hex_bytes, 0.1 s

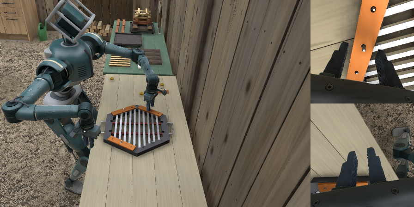R -257 896 860, 0 100 1, -96 -1 27, 18. L 38 975 1295, 0 100 0, -45 0 -89, 45. Base. Camera 1037, 4 59 81, 100 -7 0

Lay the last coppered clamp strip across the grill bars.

800800800800800800D6F7D376272B800800800977800800800
